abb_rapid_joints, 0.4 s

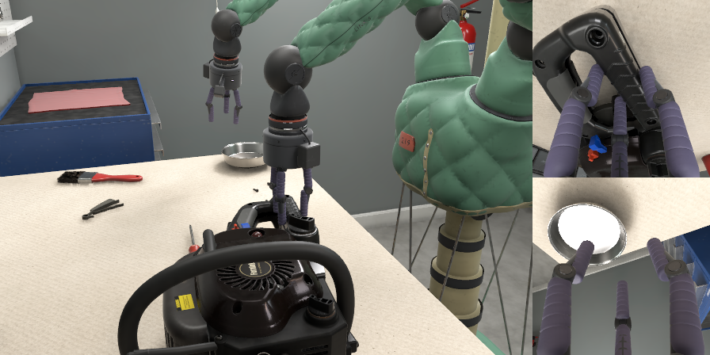R joints -1 33 37 57 -40 59 103, 630 -230 159, 2 -23 -97, 98 18 -2, 63. L joints 13 43 18 64 -25 53 84, 636 325 124, 0 1 -100, -99 14 0, 43. Torso joints 340. Camera 895 1092 504, -26 -89 -36, -96 28 -1
T_ROB_R: MoveAbsJ [-0.8,33.4,36.6,57.0,-39.6,58.9,102.7], vmax, fine, tool0;
T_ROB_R: g_MoveTo 62.5;
T_ROB_L: MoveAbsJ [13.0,43.3,17.5,63.5,-25.0,53.3,83.8], vmax, fine, tool0;
T_ROB_L: g_MoveTo 43.3;
Set_torso [339.6];

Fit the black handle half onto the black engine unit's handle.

T_ROB_L: MoveAbsJ [13.2,43.4,17.7,63.5,-25.1,52.9,83.9], vmax, fine, tool0;
T_ROB_L: g_MoveTo 33.8;
